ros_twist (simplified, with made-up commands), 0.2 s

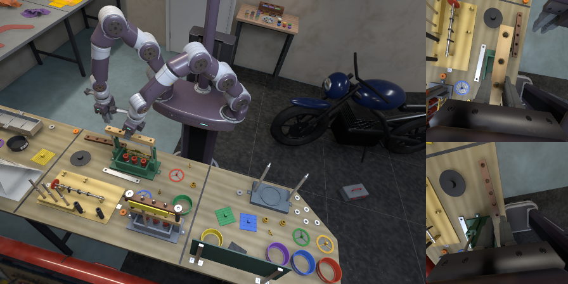R 228 -399 187, 0 0 -100, -100 -1 0, 16. L 331 -229 253, 0 -33 -95, -100 -1 1, 26. Base. Camera 976 208 1132, -64 -6 -77, -25 96 13

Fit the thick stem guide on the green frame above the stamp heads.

right_twist: {linear: {x: 0.000, y: 0.000, z: 0.000}, angular: {x: 0.00, y: 0.00, z: 0.00}}
right_gripper: {position: 0.016}
left_twist: {linear: {x: -0.004, y: -0.001, z: -0.100}, angular: {x: 0.00, y: 0.00, z: 0.00}}
left_gripper: {position: 0.000}
cmd_vel: {linear: {x: 0.000, y: 0.000}, angular: {z: 0.00}}
